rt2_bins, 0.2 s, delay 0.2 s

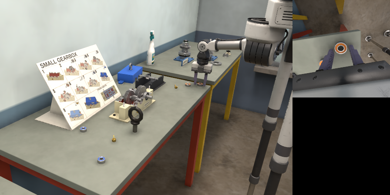R 478 -482 18, 0 -1 -100, -99 10 0, 44. Base. Camera 360 1086 569, 25 -88 -40, -96 -29 5

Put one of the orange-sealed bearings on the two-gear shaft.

0 128 128 128 128 128 128 167 128 128 128
